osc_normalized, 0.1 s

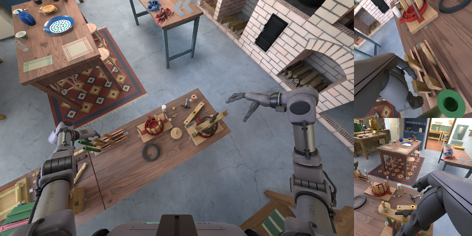R 461 -291 459, -26 42 -87, 86 52 0, 96, tips 15 -12 123, 26 105 124, 5 106 125, -16 106 122, -40 102 103. L 389 612 113, -11 21 -97, -62 75 24, 24, tips 15 -19 124, 23 -73 125, 5 -44 75, -11 -40 66, -27 -37 60. Base. Head 0 69. Camera 216 0 981, 36 0 -93, 0 -100 0

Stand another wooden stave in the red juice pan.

[0.000, 0.000, 0.000, 0.000, 0.000, 0.000, -1.00, 0.000, 0.000, 0.000, 0.000, 0.000, 0.000, 0.000, 0.000, 0.000, 0.000, 0.000, 0.000, 0.000, 0.000, 0.000, 0.000, 0.000, 0.000, 0.000, 0.000, 0.000, 0.65, 0.000, -0.010, 0.000, 0.000, 0.012, 0.000, 0.000, 0.000, 0.000, 0.000, 0.000, 0.000, 0.000, 0.000, 0.000, 0.000, 0.000, 0.000, 0.000, 0.000]
